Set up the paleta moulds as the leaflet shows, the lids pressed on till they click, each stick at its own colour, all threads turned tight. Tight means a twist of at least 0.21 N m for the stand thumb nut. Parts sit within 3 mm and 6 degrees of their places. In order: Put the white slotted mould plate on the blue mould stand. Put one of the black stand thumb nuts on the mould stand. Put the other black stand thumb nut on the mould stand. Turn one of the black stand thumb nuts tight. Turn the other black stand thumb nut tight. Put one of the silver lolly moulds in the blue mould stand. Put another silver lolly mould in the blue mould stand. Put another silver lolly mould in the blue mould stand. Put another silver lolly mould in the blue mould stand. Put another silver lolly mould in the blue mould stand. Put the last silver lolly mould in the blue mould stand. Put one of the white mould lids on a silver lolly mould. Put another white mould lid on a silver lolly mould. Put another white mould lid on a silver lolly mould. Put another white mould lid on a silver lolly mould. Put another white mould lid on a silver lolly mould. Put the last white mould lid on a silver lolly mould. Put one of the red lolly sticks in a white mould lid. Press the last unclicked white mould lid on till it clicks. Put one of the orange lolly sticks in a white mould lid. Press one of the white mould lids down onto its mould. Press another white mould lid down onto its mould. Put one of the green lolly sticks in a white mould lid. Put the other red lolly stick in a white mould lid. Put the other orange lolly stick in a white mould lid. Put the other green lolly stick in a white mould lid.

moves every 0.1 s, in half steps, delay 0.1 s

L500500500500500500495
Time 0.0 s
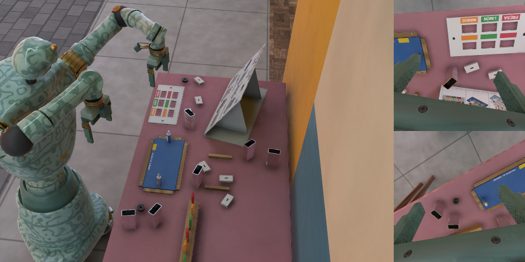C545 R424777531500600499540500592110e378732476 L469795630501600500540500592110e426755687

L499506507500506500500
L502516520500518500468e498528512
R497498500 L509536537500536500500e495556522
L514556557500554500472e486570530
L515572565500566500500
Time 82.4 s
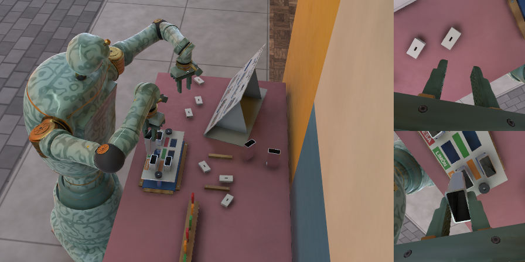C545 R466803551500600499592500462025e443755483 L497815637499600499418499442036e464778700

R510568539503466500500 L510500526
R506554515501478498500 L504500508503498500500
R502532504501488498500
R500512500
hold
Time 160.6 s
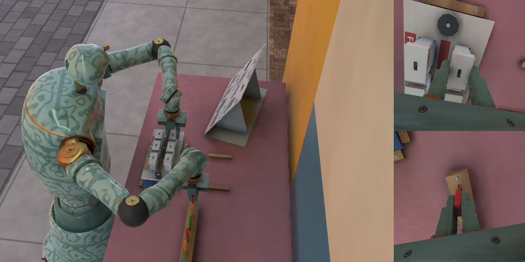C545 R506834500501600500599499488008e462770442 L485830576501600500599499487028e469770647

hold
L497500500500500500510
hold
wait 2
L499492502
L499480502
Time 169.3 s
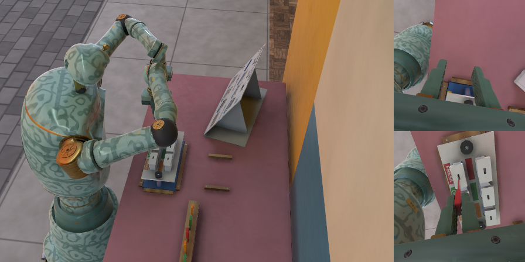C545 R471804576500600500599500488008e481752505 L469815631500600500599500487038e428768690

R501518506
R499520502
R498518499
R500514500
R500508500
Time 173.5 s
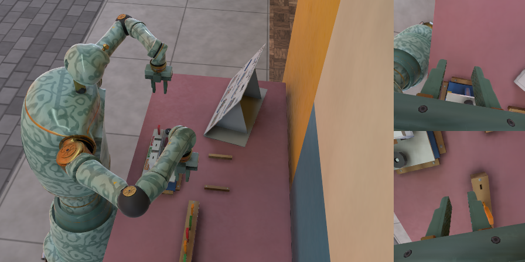C545 R497818507499600501599501489025e463762445 L469815631500600500599500487038e428768690

R536520403
R531518420
R519512446
R511506470
R504502488
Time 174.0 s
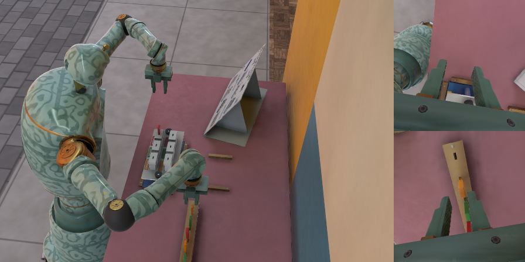C545 R505822487499600501599501489025e453766436 L469815631500600500599500487038e428768690

hold
R498500499
hold
R500506503
R502516507500502500500
R503528510
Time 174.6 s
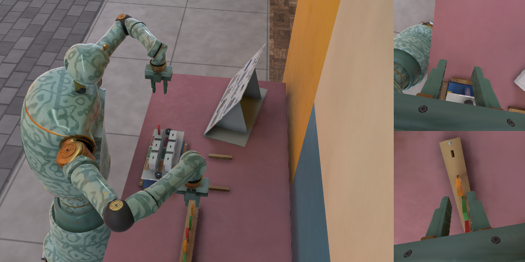C545 R505824486500600500599500489025e453767436 L469815631500600500599500487038e428768690

R501540506
R500542503
R500534500
R498520499
R498508499
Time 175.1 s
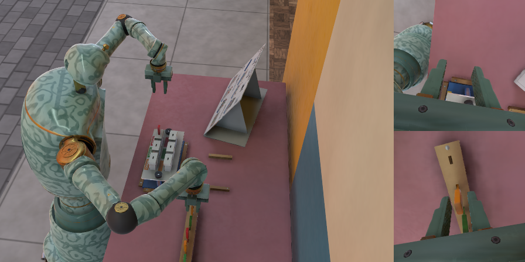C545 R506834487499600500599501488025e455770436 L469815631500600500599500487038e428768690

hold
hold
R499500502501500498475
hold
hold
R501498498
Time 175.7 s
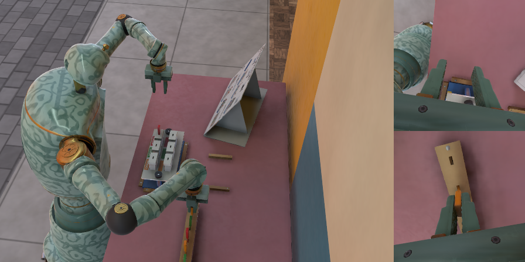C545 R505834487500600501599500488008e455771436 L469815631500600500599500487038e428768690

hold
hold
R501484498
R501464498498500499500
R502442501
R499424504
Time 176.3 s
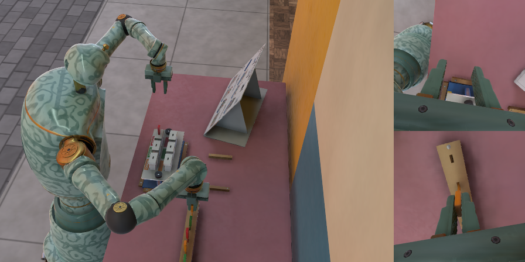C545 R505829487499600500599501488008e454770436 L469815631500600500599500487038e428768690

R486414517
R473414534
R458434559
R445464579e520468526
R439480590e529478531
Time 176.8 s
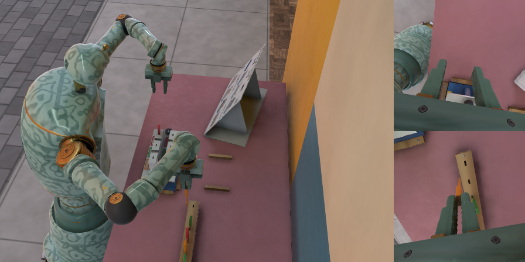C545 R499809497501600500599499488008e455761438 L469815631500600500599500487038e428768690

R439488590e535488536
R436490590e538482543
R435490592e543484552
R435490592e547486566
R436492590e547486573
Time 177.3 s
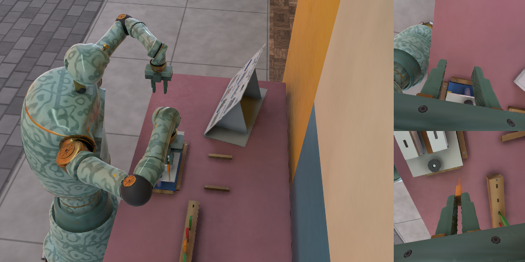C545 R482806522501600499599499488008e465755450 L469815631500600500599500487038e428768690

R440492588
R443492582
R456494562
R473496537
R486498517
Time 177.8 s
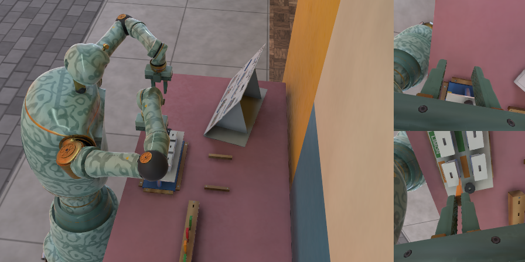C545 R468803542501600500599499488008e475751469 L469815631500600500599500487038e428768690

hold
hold
R488508508500502503500
R479514514500504503500
R482520514
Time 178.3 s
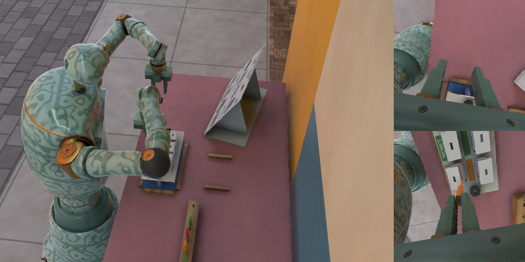C545 R466805545499600500599501487008e477752473 L469815631500600500599500487038e428768690

R487522510
R492522504
R497520500500502500500
R498512499
hold
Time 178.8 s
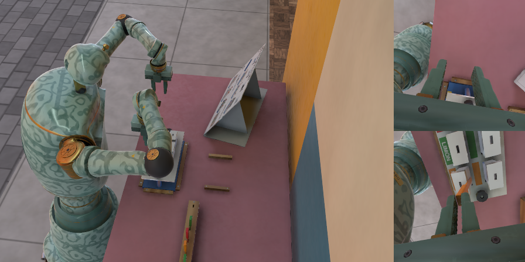C545 R463810546500600500599500486008e479755476 L469815631500600500599500487038e428768690

hold
R500512500
R500528500
R500544500
R500550500
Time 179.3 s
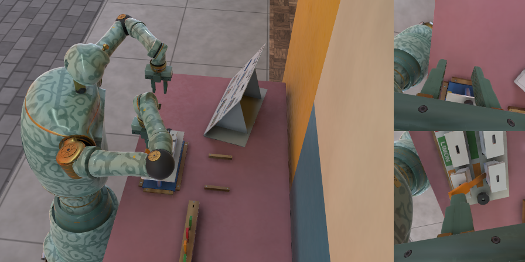C545 R463815546500600500599500486000e480757476 L469815631500600500599500487038e428768690

R498530499
hold
hold
R500500500
hold
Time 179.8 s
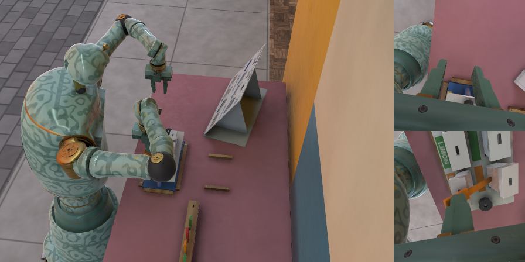C545 R463820546499600500599501486000e481761476 L469815631500600500599500487038e428768690

hold
hold
hold
R498492499
R498486499
R500480500
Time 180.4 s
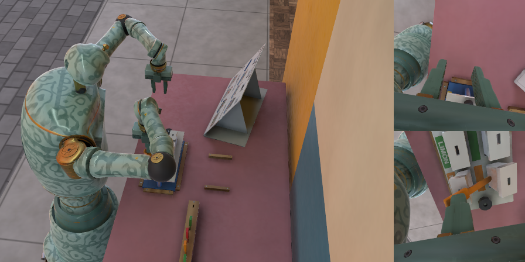C545 R463819546499600500599500486000e481760476 L469815631500600500599500487038e428768690

R500478500500502500510
R497482500501514498507
R497486500504528495509
R497492500505542494500
R497498500505550494514
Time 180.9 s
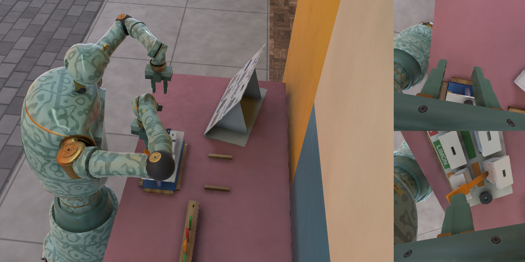C545 R463815546502600502596499471008e480758475 L469815631500600500599500487038e428768690

R497498500505554491500
R497498500505556491505
R497500500506556492500
R497500500506554492505
R497498500507554491500
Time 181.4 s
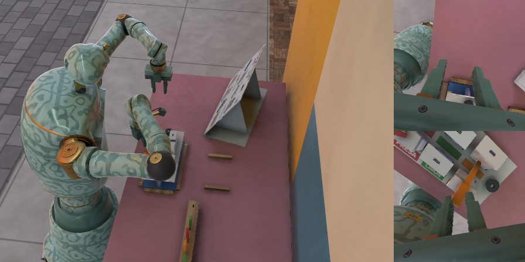C545 R463815547511599504568495427024e481759476 L469815631500600500599500487038e428768690

R496498499505556491506
R496500499505556491500
R498500499506556492505
R497498498506554492500
R497498498506554492503
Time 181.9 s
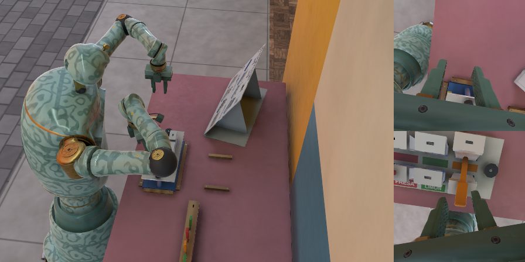C545 R462814546521598501520497402035e482759480 L469815631500600500599500487038e428768690

R496498499505546494500
R496500499502534494500
R498500499501518496500
hold
hold
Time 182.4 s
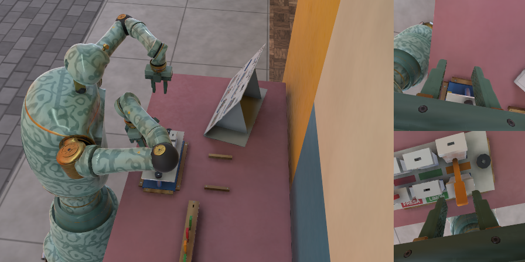C545 R462814546526597497488500401038e483759485 L469815631500600500599500487038e428768690

R498510499
R498520499500498500500
R500528497
R500532497500498500500
R498528499
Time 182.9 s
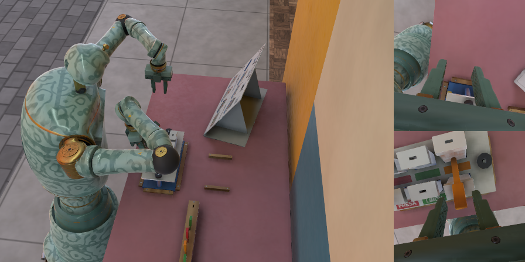C545 R462819546526597497489500401038e483762485 L469815631500600500599500487038e428768690

R497522500
R499512502
R500504500
hold
hold
R498498499500500500462
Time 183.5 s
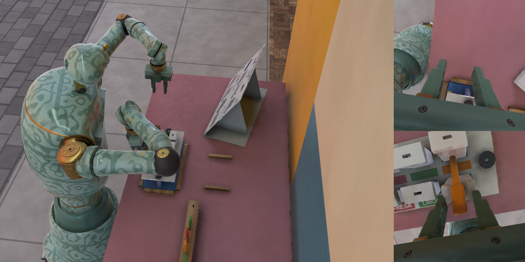C545 R462824546526597497490500401038e484765485 L469815631500600500599500487038e428768690

hold
hold
hold
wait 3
R497492500 L498496483
R494482501 L499494463500500497500
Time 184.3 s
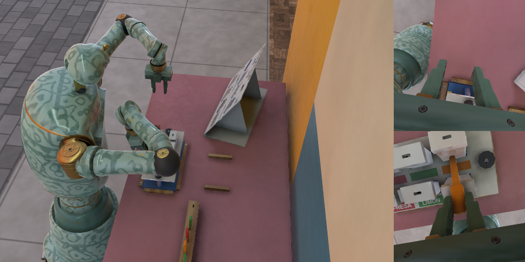C545 R462823546526597497490500401018e484765485 L469815631500600500599500487038e428768690

R496466499 L498488435499500494500
R497452498 L497484411498500493500
R499442492501500506500 L495484399498500493500
R499438482501500511500 L496484392498500493500
R498452460502502520500 L496482389498500493500
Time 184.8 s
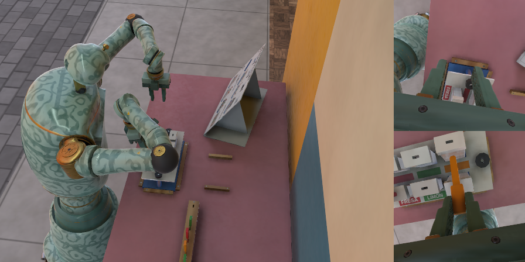C545 R461813545524597498490500401018e482759483 L469812611505600499599495487038e442761680

R499470440505504529500 L494484388496500492503
R501482432505502535500 L493490387497500490500
R501486432503502535500 L490496390497500490500
R499486430503502535500 L486500392495498491500
R499486430503502535500 L483506392495500491503
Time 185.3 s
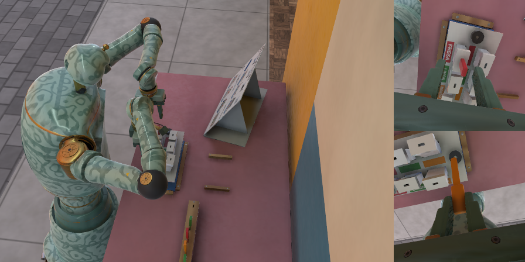C545 R461804530497600501488501401018e474763459 L467809580513599498598487487041e461750654

R502488427503502535500 L483514392496500489500
R504492424503500535500 L484522401496500492500e525504395
R505490423504500537500 L489536414497500495500
R505490423504500534500 L493546431
R505490423502500532500 L494542452497500498500
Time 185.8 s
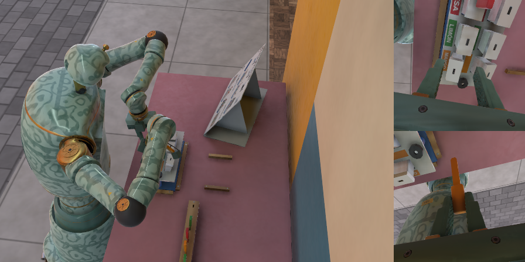C545 R462801509463593506486501401018e459768440 L463814553520598496597480488044e468749624

R506490428502500532500 L496530469
R505490445500498526500 L498516486
R503494464499498517500
R501498483
R501500496498500503500
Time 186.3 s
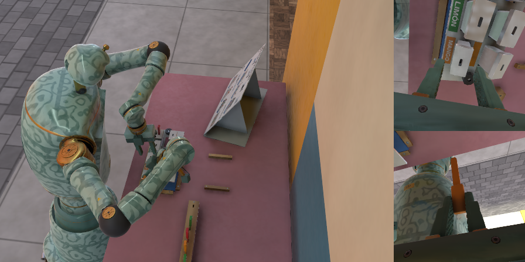C545 R463799492441580509486501401018e450769433 L462821545521598495597479489044e470753616

hold
R499500502
hold
hold
R499498502
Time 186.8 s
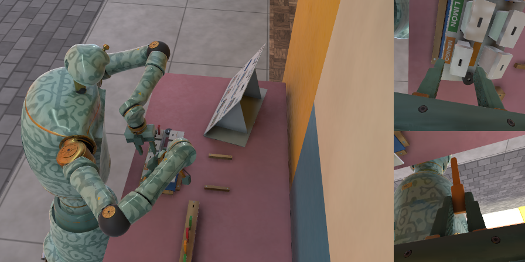C545 R463799491439579508486500401018e450769433 L462821545521598495597479489044e470753616

hold
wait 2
L504516498502500497500
L509532495502500494500
L509536495501500496500
L507532498
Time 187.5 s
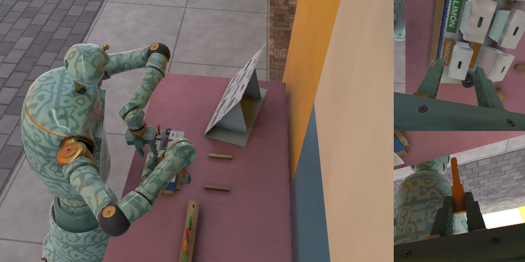C545 R463799492439579508486500401018e450769433 L464825544523597496597476488044e471755614

L502520501
L499506502
hold
L500498500500500500460
L500498500500500500460
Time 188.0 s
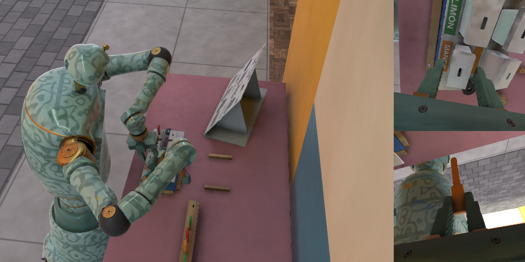C545 R463799492439579508486500401018e450769433 L465830544524597496596476488044e472758613

L500500500500500500470
hold
hold
L503498500502500507500
L504496498503500515500
L506494499504500521500
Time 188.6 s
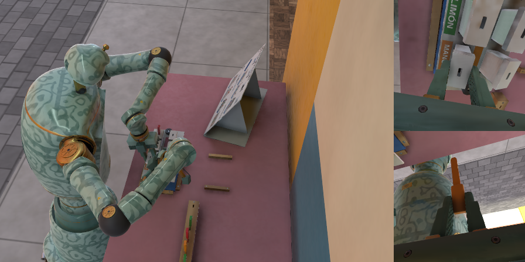C545 R463799492439579508486500401018e450769433 L465830544521598497597478488028e472758614

L506494499503502522500
L505496497501502521500
L504496498504500518500
L503500500503500510500
L500506500500500503510
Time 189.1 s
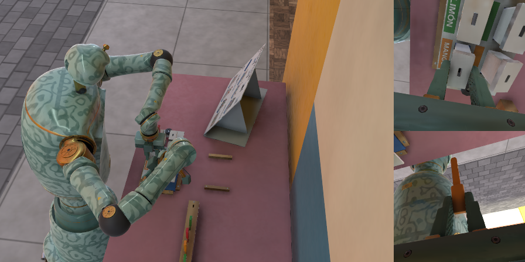C545 R464799492439579508486500401018e450769433 L467829544501600500599499487028e473762615

hold
hold
L500500500
L500498500
L500488500
L500474500
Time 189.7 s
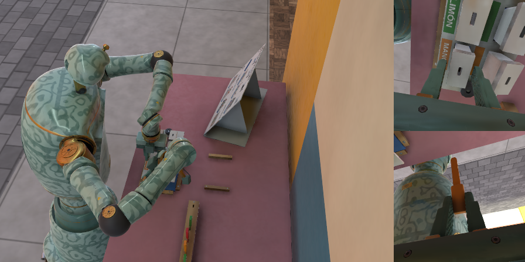C545 R463799492439579508486500401018e450769433 L467830544500600500599500487038e473763615

L506460499500500503500
L514456498501500506503
L535472495501500511500e501506496
L555490492502500520500
L563500491503500522500
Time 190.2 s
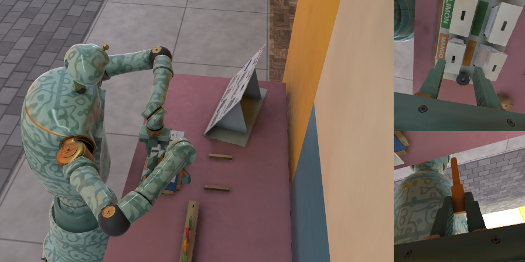C545 R463799492440579508486500401018e450768433 L471821543495600500599505487041e472760615

L561502490501500521500
L546500493500500516500
L531500496501500508503
L514500498500500503500
hold
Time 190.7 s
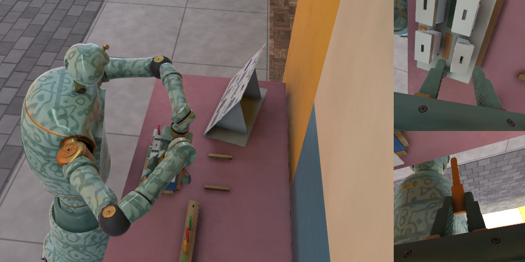C545 R464799492439579508486500401018e450768433 L486821542477597502597523487044e473766609

hold
hold
hold
L498508503502500501500
L493516505
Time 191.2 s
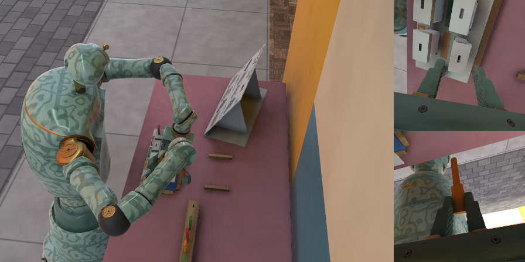C545 R463799492439579508486500401018e450768433 L486821542477597502596523487044e473766608

L491526505502502501500
L491532505502502501500
L492530504502500501500
L493522502
L494510501
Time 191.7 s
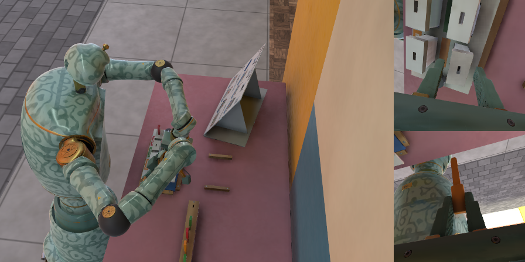C545 R464799492439579508486500401018e450768433 L484829543476597504596524487044e473770609

L497502500
hold
L500498500500500500460
L500498500500500500460
L497500500500500500470
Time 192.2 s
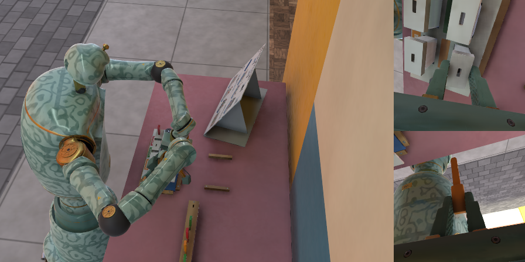C545 R463799492439579508486500401018e450768433 L484830543476597504596525487028e474771609

hold
L497500500498500499500
L496498499499500492500
L493498499497500485500
L492496501496500479500
